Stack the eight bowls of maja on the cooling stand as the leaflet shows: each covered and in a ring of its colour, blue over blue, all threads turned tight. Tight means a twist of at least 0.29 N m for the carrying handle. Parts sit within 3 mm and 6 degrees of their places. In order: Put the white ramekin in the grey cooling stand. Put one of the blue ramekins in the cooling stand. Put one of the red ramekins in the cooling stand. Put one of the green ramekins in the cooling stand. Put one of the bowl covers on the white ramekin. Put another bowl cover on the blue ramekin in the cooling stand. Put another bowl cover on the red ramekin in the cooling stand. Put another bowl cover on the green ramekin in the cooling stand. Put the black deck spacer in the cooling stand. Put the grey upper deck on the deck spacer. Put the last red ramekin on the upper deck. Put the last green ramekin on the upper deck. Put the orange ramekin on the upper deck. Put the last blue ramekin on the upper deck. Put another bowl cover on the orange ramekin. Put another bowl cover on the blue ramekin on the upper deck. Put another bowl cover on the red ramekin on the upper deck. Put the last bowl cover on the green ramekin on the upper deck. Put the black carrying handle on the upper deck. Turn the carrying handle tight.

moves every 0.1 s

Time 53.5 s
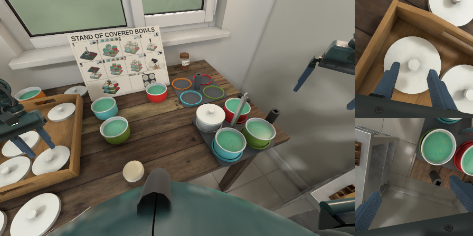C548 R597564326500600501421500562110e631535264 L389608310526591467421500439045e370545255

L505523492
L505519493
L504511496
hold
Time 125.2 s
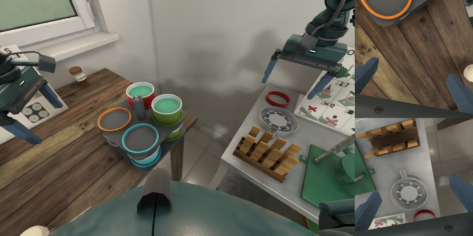C548 R578564337499600500421499562110e624533281 L418571311504600501514500401110e370531253

B491508493
B484515488
B478521484
B473526480
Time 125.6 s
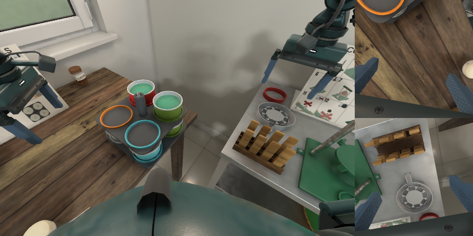C548 R578564337499600500421499561110e623533281 L418571311504600501514500401110e370531253

B469530476
B466534474
B463537472
B461539470
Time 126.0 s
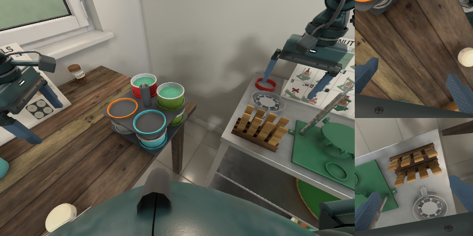C548 R578564337499600500421499561110e624533281 L418571311504600501514500401110e370531253

B461539470
B462538471
B464536472
B467533474
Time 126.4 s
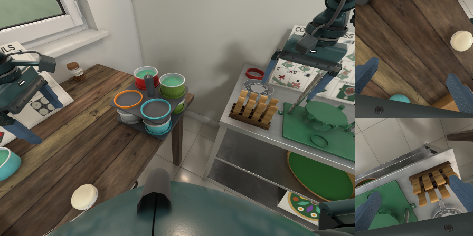C547 R578564337499600500421499561110e624533281 L418571311504600501514500401110e370531253

B470529477
B475524481
B480519485
B486513489
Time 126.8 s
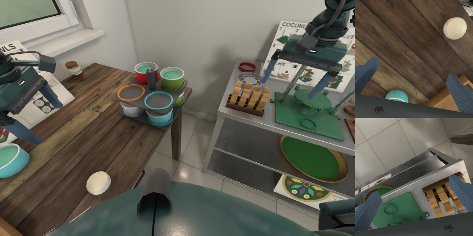C547 R578564337499600501421499561110e624533281 L418571311504600501514501401110e370531253

L500500501 B492507494
hold
hold
hold
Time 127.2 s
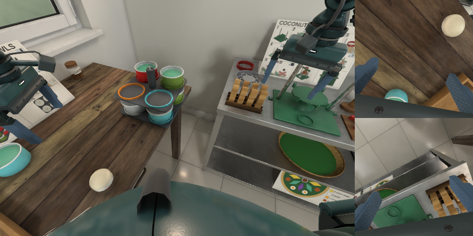C548 R578564337499600500421499562110e624533281 L418571311504600501514500401110e370531253

hold
hold
L490502496500500501500
L478505491500500503500
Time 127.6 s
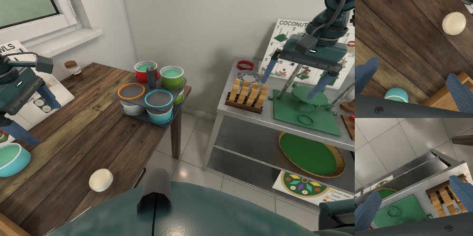C548 R578564337499600500421499562110e623533281 L415571310503600501514501401110e369531252

L463508484499500505500
L453510480499500506500
L447512477499500507500
L446512477499500508500
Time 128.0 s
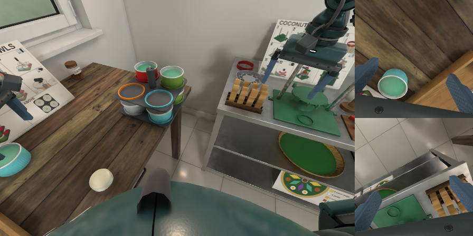C548 R578564337499600500421499561110e624533281 L396576301494600500514501401110e366534238

L446511477499500508500
L446511477499500508500
L446511477499500508500
L446511477499500507500
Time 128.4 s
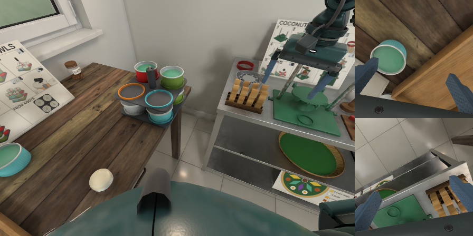C548 R578564337499600500421499561110e624533281 L373580292483599499514501401110e366538222

L446511477499500507500
L446511478499500508500e505506474
Re500503501 L447511478499500508500e505506477
L447511478499500508500e506505478
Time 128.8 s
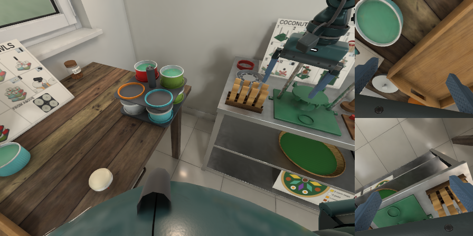C548 R578563337499600500421499562110e624533281 L351585282473596497514501401110e368539211

L446511477499500508500e505501482
L446512477499500508500e505501484
L446511477499500508500e504500487
L446510478499500508500e503501492
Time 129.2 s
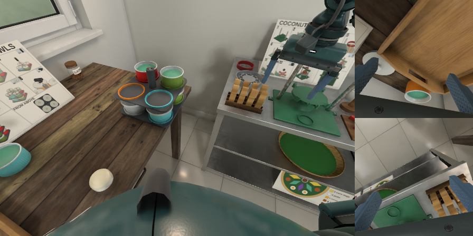C548 R578564337499600500421499561110e624533281 L328590272463593495513500401110e370540204

L446511478499500507500e502500494
L447511478500500507500e501500497
L447511478500500508500e500500500
L446510478500500508500e499501503
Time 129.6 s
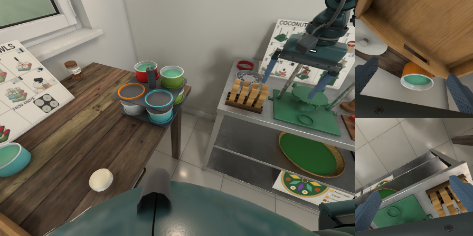C548 R578564337499600500421499562110e624533281 L309594264455589494514500401110e370540202

L446510479499500508500
L447510479499500508500
L448511480500500508500
L451512481500500507500
